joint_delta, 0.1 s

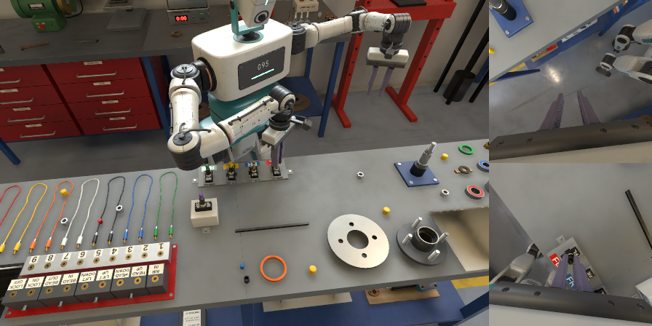R joints 87 33 -82 122 92 -97 -108, 345 -98 62, 0 0 -100, 29 -96 0, 13. L joints 93 81 -72 115 -81 109 -18, 360 400 142, 0 0 -100, -79 -61 0, 34. Torso joints 348. Base. Camera 839 -594 797, -55 40 -73, 61 79 -3

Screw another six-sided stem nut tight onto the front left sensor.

R500500496501497503765487 L499500499500499498500500 T501 B500500500
